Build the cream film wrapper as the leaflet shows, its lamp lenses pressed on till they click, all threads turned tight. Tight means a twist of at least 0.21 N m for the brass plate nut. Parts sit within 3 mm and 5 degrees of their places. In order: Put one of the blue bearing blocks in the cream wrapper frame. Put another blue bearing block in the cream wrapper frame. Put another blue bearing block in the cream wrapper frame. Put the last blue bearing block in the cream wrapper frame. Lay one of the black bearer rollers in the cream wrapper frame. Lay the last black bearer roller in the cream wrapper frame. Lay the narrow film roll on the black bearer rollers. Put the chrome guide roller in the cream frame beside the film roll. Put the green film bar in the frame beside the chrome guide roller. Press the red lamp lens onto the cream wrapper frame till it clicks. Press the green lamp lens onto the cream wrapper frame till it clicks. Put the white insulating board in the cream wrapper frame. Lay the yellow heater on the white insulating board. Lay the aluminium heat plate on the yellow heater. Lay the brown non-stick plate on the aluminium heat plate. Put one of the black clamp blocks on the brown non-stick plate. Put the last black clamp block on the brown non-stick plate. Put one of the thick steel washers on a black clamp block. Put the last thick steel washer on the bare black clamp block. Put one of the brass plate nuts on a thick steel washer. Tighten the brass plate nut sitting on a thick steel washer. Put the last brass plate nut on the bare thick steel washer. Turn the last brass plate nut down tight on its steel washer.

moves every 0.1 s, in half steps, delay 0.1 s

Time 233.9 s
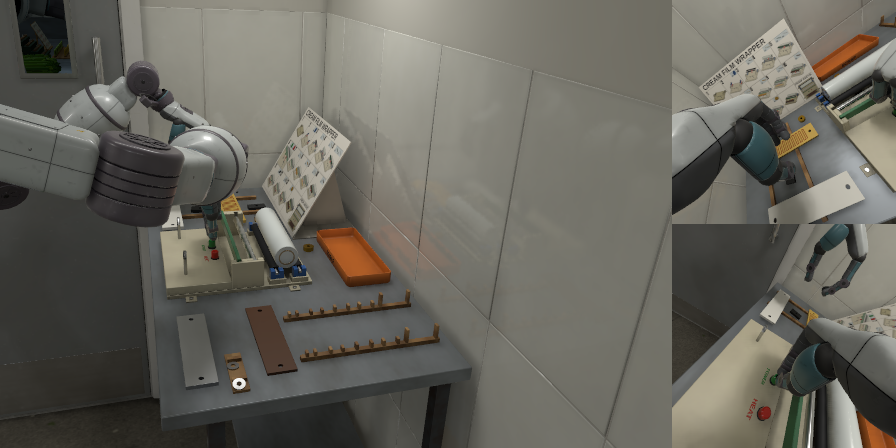C523 R432650584500600500470500596000t521548653i525565655m509554589e434570451 L410626642500600500405499470041t521472653i533411654m509411654e294632610

R501508503t500503499
R500510500
R500510500
R500508500
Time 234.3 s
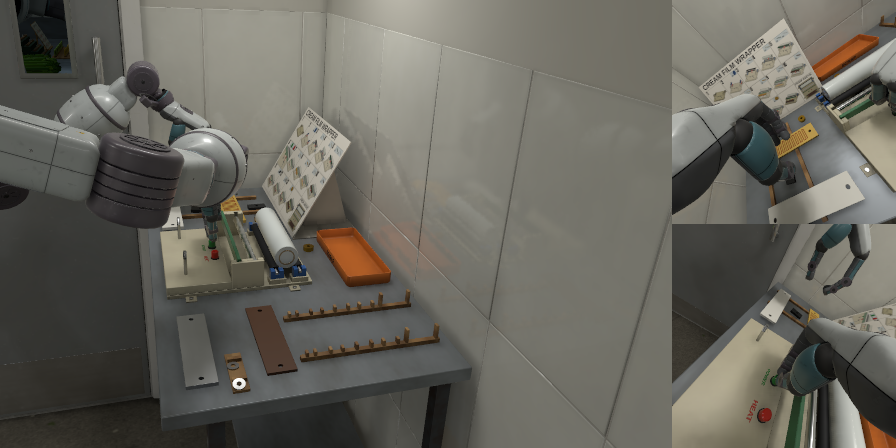C523 R432651585500600500470500596000t521549653i526565655m509555586e433571452 L410626643500600500405499470041t521472653i533411654m509411654e294632610

R501510498t501508497i501492497
R501514498t501514495i502486495m500500498
R500518500t502517495i503483494m500500496
R500520500t502516495e501502503
